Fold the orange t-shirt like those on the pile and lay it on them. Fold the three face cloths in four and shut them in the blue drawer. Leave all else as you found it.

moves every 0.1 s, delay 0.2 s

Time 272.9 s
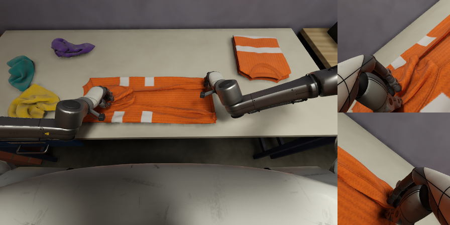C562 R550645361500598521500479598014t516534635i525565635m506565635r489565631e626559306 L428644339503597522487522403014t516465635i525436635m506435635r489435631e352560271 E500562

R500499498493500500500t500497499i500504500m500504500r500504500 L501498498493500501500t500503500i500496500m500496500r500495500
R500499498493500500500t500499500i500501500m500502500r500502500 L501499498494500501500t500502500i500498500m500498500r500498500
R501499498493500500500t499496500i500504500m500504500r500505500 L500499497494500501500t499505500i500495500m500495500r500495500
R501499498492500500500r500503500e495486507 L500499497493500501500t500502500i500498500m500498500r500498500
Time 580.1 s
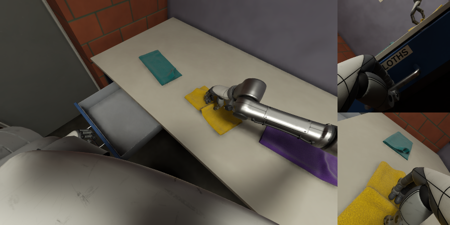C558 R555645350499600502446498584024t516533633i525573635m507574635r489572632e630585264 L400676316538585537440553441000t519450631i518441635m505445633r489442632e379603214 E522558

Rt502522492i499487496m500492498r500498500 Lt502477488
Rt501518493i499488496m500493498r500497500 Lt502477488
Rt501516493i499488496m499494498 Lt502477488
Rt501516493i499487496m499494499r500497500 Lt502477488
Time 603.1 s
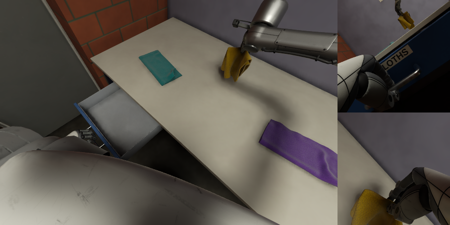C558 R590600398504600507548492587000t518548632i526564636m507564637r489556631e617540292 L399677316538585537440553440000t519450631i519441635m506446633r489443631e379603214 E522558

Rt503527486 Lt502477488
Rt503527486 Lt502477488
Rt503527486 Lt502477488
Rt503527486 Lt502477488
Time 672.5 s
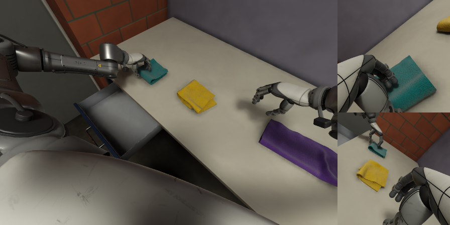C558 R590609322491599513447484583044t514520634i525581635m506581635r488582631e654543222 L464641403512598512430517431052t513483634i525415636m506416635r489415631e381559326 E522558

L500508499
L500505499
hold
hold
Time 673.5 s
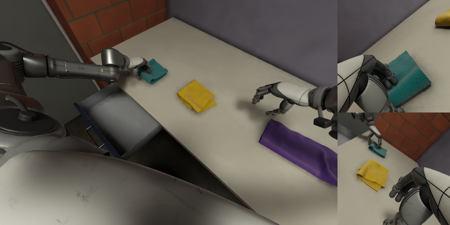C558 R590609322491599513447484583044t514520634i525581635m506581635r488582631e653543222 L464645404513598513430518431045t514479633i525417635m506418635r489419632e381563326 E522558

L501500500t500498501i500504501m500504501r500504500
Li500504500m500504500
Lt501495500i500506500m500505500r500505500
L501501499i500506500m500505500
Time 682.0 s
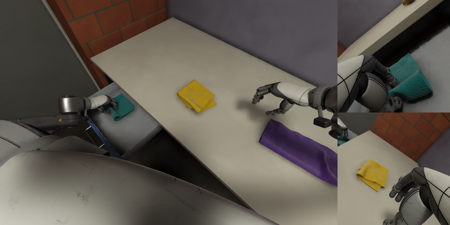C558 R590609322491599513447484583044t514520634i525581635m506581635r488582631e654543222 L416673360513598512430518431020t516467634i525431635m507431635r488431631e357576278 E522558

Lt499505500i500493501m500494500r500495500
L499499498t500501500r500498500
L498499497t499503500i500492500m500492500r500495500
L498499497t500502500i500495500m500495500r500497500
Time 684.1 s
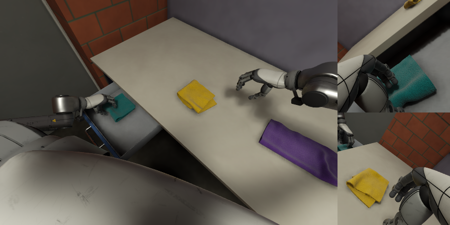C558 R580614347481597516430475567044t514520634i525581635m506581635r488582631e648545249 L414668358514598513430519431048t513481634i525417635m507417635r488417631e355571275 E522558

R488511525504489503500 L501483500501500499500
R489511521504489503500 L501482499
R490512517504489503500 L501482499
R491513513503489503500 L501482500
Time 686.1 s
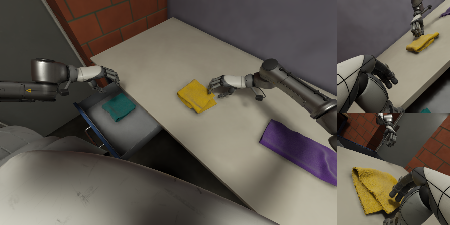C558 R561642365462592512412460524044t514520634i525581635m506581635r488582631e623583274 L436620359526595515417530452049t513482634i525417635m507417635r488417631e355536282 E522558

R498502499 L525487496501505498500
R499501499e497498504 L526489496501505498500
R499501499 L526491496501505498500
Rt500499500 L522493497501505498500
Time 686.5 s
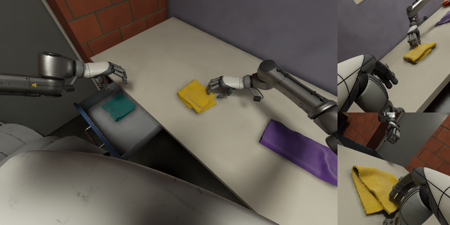C558 R560643365462592512412460524044t514521634i525581635m506581635r488582631e622583275 L445617358529595514415532458049t513482634i525417635m507417635r488417631e357535287 E522558

R499501499 L517495497
R498501499 L509497497
R495500500t500498500 L503498498500501500500
R493500501
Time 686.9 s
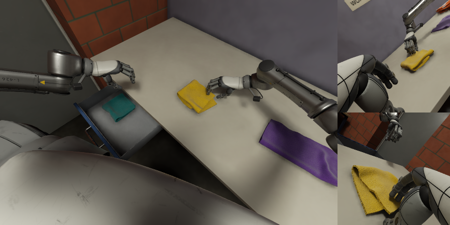C558 R560644365462592512412460524044t514521634i525581635m506581635r488582631e622582275 L453615357531594513414534462049t513482634i525417635m507417635r488417631e358536291 E522558

R491501501t500498500
R491500501 L499499498
R491500501
R491500501
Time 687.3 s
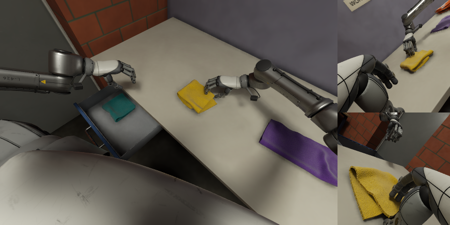C558 R557644366462592512412460524045t514520634i525581635m506581635r488582631e621583277 L453615358531594513414534463049t513482634i525417635m507417635r488417631e358536292 E522558

R491500501
R493500500
R495500500
Rt500499501
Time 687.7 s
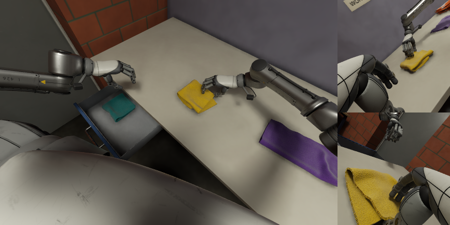C558 R553644367462592512412460524045t514520634i525581635m506581635r488582631e619583278 L453615358531594513414534463049t513482634i525417635m507417635r488417631e358536292 E522558

R499501499
hold
hold
R500501499t500502500i500499500m500498500r500498500
Rt500503500m500499500r500496500
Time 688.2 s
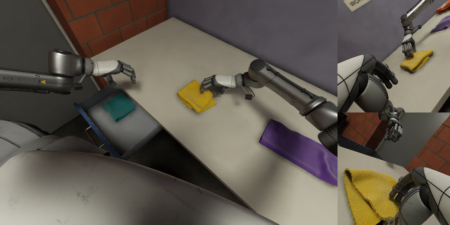C558 R552644367462592512412460524043t514521634i525581635m506580635r488581631e619583278 L453615358531594513414534463049t513482634i525417635m507417635r488417631e358536292 E522558

Rt501510498i500495499m500497499r500494500
Rt501517497i499491499m500495499r500495500
Rt500499500i500499500m500499500r500501500
hold
R500499499t499493502i501501501m500499501r500501500
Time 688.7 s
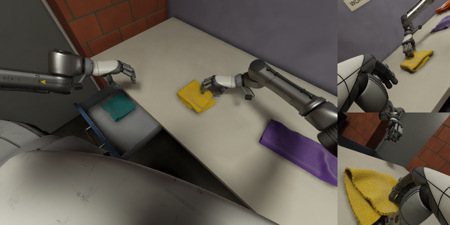C558 R552644367462592512412460524027t516532633i524574635m506576635r488576631e619584278 L453615357531594513414534463049t513482634i525417635m507417635r488417631e358536291 E522558

Rt500506499i500497500m500499500r500495500
Rt501515497i499492499m500496499r500494500
Rt502519496i499491498m500495499r500495500
Rt501517496i499491498m500495499r500497500
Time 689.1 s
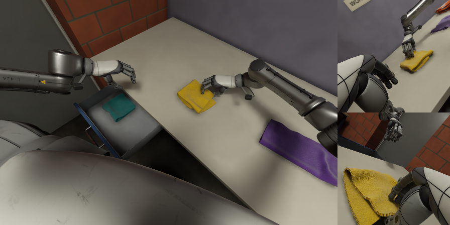C558 R552644367462592512412460524027t516532633i525574635m506576635r488574631e619584278 L453615357531594513414534463049t513482634i525417635m507417635r488417631e358536292 E522558

R501499499t500511496i500493498m500495499r500497500
R501499500t500508497i500494499m500495499r500496500
Rt499506498i500494499r500496500
R500500499t499506499m500497500
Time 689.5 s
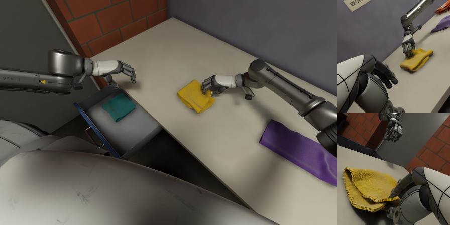C558 R552644368462592512412460524006t518546630i524566633m506570634r489570631e618584278 L453615357531594513414534463049t513482634i525417635m507417635r488417631e358536292 E522558

R502500498t499507498i499494498m500496499r500498500
R503500498t500508497i499493498r500498500
R504501498t500508497i499492498m500495499r500497500
R504501498t500508497
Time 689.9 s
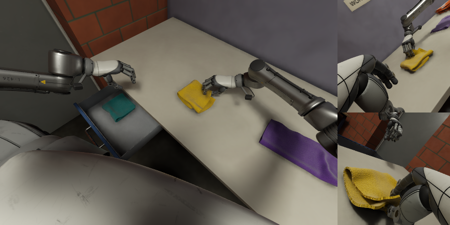C558 R553644368462592512412460524004t518547630i524565634m506568634r489566631e618584278 L453615357531594513414534463049t513482634i525417635m507417635r488417631e358536292 E522558

R504501498t500509497
Rt500509497i499492498m500496499r500499500
Rt500510497m500495499r500499500
Rt500510496i499491497r500498500
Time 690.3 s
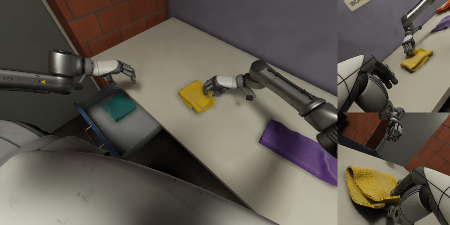C558 R554645367461591512412460524003t518546631i524565635m506567635r489564631e619584278 L453615357531594513414534463049t513482634i525417635m507417635r488417631e358536292 E522558

Rt500511496i499490497m500494498
Rt500511496r500498500
Rt500511496
Rt500512496
Rt500512495i499489496m500494498r500499500
Rt500512495
Rt500512495r500499500
Rt500512495m499493498r500499500
Rt500512495
Rt500512495
Rt501512495i499488496r500499500
Rt501512495
Rt500512495
R498498499t500507497i499492497m500496498r500501500
R496496500t499497501i500497499m500498499r500504500
R495496500t498487502i500504500m501504500r500509500
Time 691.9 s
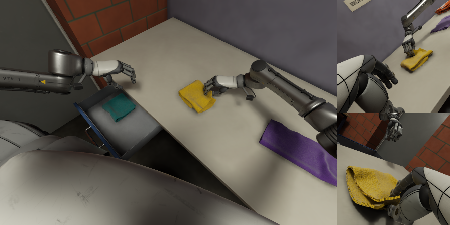C558 R554645367462592512412460524002t518546632i525564635m506565635r489560632e619584278 L453615357531594513414534463049t513482634i525417635m507417635r488417631e358536292 E522558

R496496500t498489502i500502500m501501500r500505500
R499496500t498487502i500506501m501505501r500506500
R501496499t499495501i500502501m500501501r500502500
R503496499t499495500i500505500m500504500r500505500
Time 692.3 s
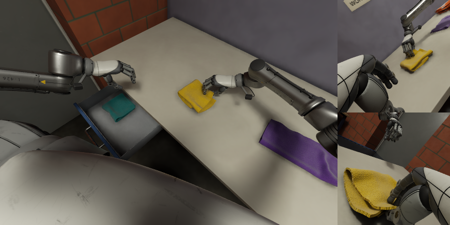C558 R552643368462592512412460524017t516534634i525567635m507567635r489568632e618584278 L453615357531594513414534463049t513482634i525417635m507417635r488417631e358536291 E522558

R504495500t499495500i500506500m500506500r500506500
R505496500e500495503
R505497499
R505496499
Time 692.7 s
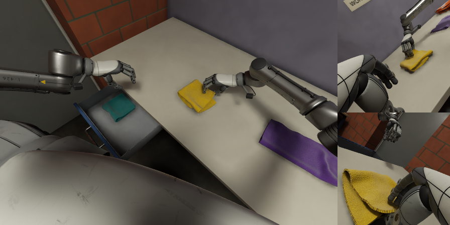C558 R554642368462592512412460524030t515527635i525574635m507574636r489574632e619582279 L453615357531594513414534463049t513482634i525417635m507417635r488417631e358536292 E522558

R504496499
hold
R501499498
hold
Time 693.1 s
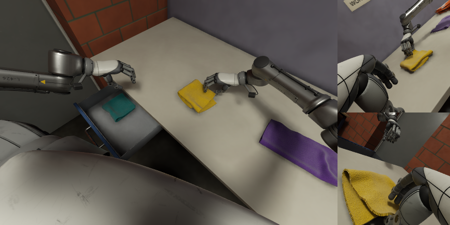C558 R555641368462592512412460524032t515526635i525575635m507575636r489575632e620581279 L453615357531594513414534463049t513482634i525417635m507417635r488417631e358535291 E522558

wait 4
R501499498
hold
hold
hold
R499498497
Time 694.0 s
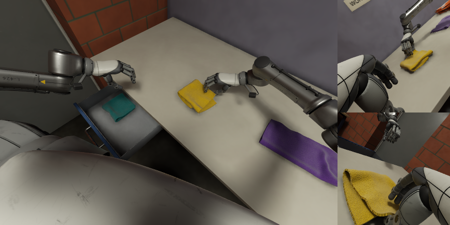C558 R555641368462592512412460524032t515526635i525575635m507575636r489575632e620581278 L453615357531594513414534463049t513482634i525417635m507417635r488417631e358536291 E522558

R498498496t500502500i500498500m500498500r500498500
R499499495
R500500495t501505500m500498500r500498500
R500500495i500496500m500496500r500497500
R501500495t501506498i500497499m500498499r500494500
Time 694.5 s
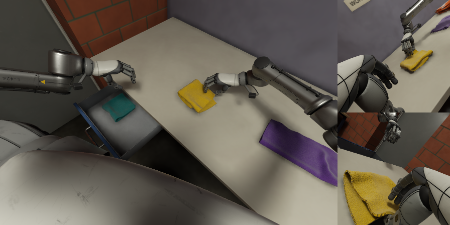C558 R555641367462592512412460524029t515528635i525573635m507573636r489573632e621581277 L453615357531594513414534463049t513482634i525417635m507417635r488417631e358536291 E522558

R502500496t500502500i500499500m500498500r500498500
R503501497t501504500i500497500m500496500r500497500
R503501498t500502500m500495500r500495500
R504500498t501504500i500495500m500494500r500494500
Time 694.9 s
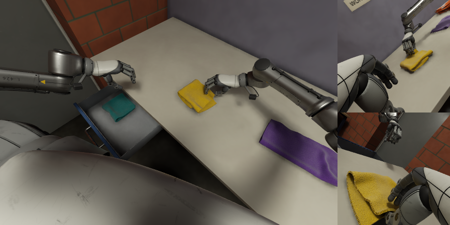C558 R555641366462592512412460524021t516533634i525570635m507570635r489569632e622582276 L453615357531594513414534463049t513482634i525417635m507417635r488417631e358536292 E522558

R504500498t501504500i500495500m500495500r500494500
R504501498i500495500m500495500
R502500498t501503500i500495500
Rt500507498i500496499m499497499r500496500
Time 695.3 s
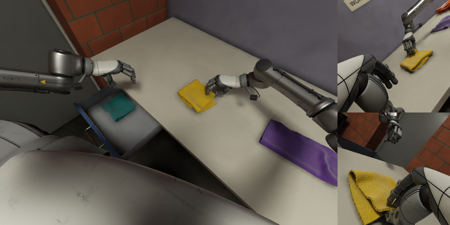C558 R557642365462592512412460524009t517538634i525564635m507563636r489562632e622582276 L453615357531594513414534463049t513482634i525417635m507417635r488417631e358536292 E522558

Rt501515495i499492497m499495498r500495500
Rt502520492i498490496m499493497
Rt501517493r500497499
Rt501516494m500495498
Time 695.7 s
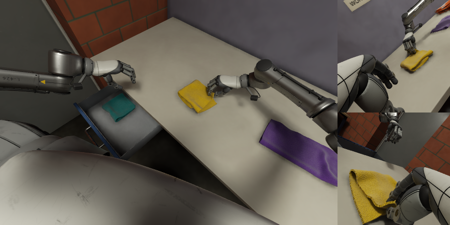C558 R557642365462592512412460524000t517544633i525560635m506559635r489558632e622582276 L453615357531594513414534463049t513482634i525417635m507417635r488417631e358536292 E522558

Rt501516493
Rt501516493i499490496
Rt501517494m500495498
Rt501517494
Rt501517494r500499500
Rt501517493i498489496m500494497
Rt501517493
Rt501517493r500499500
Rt501517493
R500498499t501517493
R499493499500501500500t501517493
R498487498500503499500t501517493
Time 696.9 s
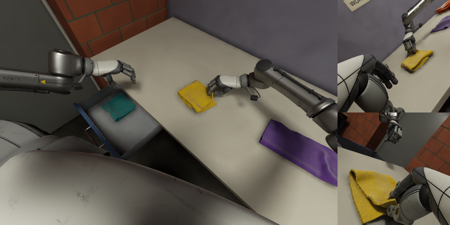C558 R557642365462592512412460524000t518545633i525560635m506559635r489554631e622582276 L453615357531594513414534463049t513482634i525417635m507417635r488417631e358536292 E522558

R497479498500505498500t501517493
R495473498499506498500t501517493e512477499
R494470499499507498500t501517493e511473502
R495470498499507498500t501517493e511472500
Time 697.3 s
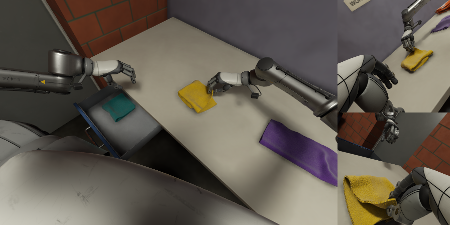C558 R555634365465593514413462530000t518545633i525560635m506559635r489554631e626576275 L453615357531594513414534463049t513482634i525417635m507417635r488417631e358536292 E522558

R495470497500508499500t501517493e511471499
R496470497500509499500t501517493
R496470497500510499500t501517493
R495470497500511500500t501517493
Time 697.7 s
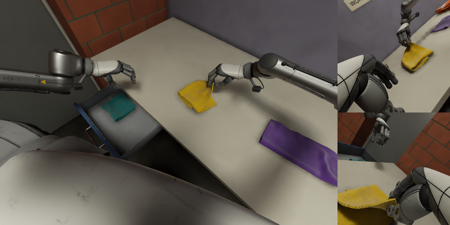C558 R553622365469594517416465541000t518545633i525560635m507559635r489554631e632562274 L453615357531594513414534463049t513482634i525417635m507417635r488417631e358536292 E522558

R495470497500512500500t501517493
R496470497499512500500t501517493
R495470495499511500500t501517493
R495471494499511500500t501517493
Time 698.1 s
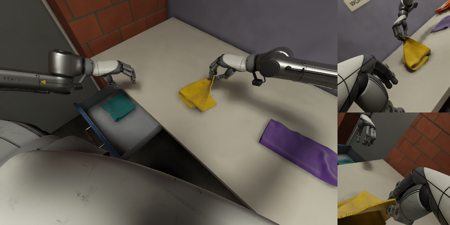C558 R551609365473594521424466555000t518545633i525560635m507559635r489554631e634543274 L453615357531594513414534463049t513482634i525417635m507417635r488417631e358536292 E522558

R496472495500512500500t501517493
R497471496500512500500t501517493
R498471497500512500500t501517493
R498471497500512500500t501517493
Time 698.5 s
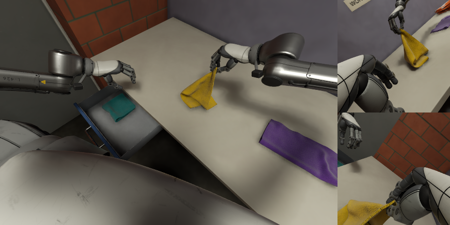C558 R549597363478594524434467568000t518545633i525560635m507559635r489554631e637546270 L453615358531594513414534463049t513482634i525417635m507417635r488417631e358536292 E522558

R498472496500513500500t501517493
R499471495501513501500t501517493
R500471495501513501500t501517493
R501472495501513501500t501517493
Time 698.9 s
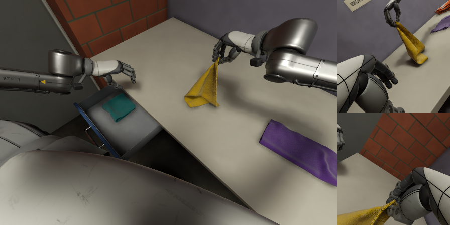C558 R549585362482594528448467579000t518545633i525560635m507559635r489554631e638548269 L453615358531594513414534463049t513482634i525417635m507417635r488417631e358536292 E522558

R501472494501513500500t501517493
R501472493500513500500t501517493e497487505
R501472493500513500500t501517493e496485507
R502472494501514500500t501517493e496483507
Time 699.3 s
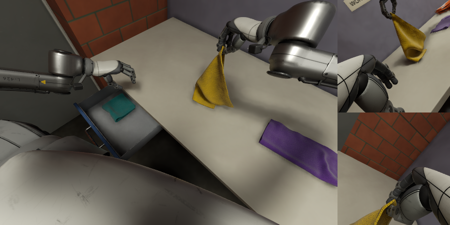C558 R549571360488594532467466588000t518545633i525560635m507559635r489554631e637545270 L453615358531594513414534463049t513482634i525417635m507417635r488417631e358536292 E522558

R503472493501514500500t501517493e495483507
R503473492500513500500t501517493
R503473492500513500500t501517493
R504473493501513500500t501517493
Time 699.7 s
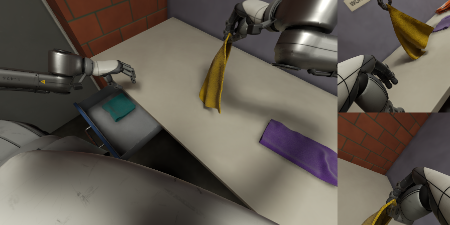C558 R551561358493594535484465592000t518545633i525560635m507559635r489554631e635538273 L453615358531594513414534463049t513482634i525417635m507417635r488417631e358535292 E522558

R504478494501511500500t501517493
R503484495500508500500t501517493
R502491496t501517493
Rt501517493
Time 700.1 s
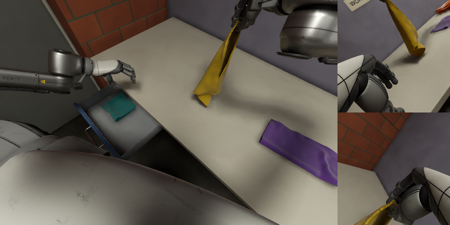C558 R552552356498593536499464593000t518545633i525560635m507559635r489554631e633532275 L453615358531594513414534463049t513482634i525417635m507417635r488417631e358535292 E522558

Rt501517493
Rt501517493
Rt501517493
Rt501517493
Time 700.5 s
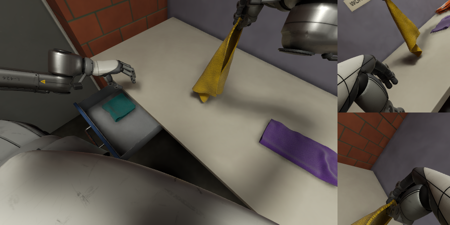C558 R552551356499593536500464593000t518545633i525560635m507559635r489554631e632531275 L453615358531594513414534463049t513482634i525417635m507417635r488417631e358535292 E522558

Rt501517493
Rt501517493
Rt501517493
Rt501517493
